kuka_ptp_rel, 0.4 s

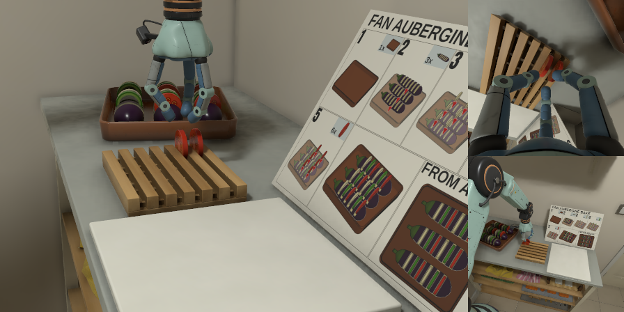R joints 7 32 96 1 45 -8, 510 -63 93, 0 0 -100, 100 0 0, 26, tips 0 -21 146, 18 10 146, -18 11 147. Torso joints 289. Base. Camera 246 -970 346, 34 88 -33, 93 -36 2

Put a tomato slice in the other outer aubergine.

PTP_REL {A1 -0.14, A2 2.28, A3 0.37, A4 0.04, A5 -2.65, A6 0.08}
GRIP(24.5)
SET_thumb({thumb_x 0.0, thumb_y 2.8, thumb_z 0.1})
SET_index({index_x -2.1, index_y -1.0, index_z 0.0})
SET_middle({middle_x 2.1, middle_y -1.0, middle_z 0.0})
